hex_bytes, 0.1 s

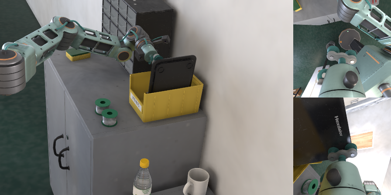R 92 748 1414, 39 12 -91, 4 -99 -12, 0. L -392 527 1471, 9 99 -6, -4 -5 -100, 40. Camera 1868, 4 53 85, 100 -7 0

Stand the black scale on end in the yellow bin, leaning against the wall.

8007AA8068387FA805FFF800800800800800800000
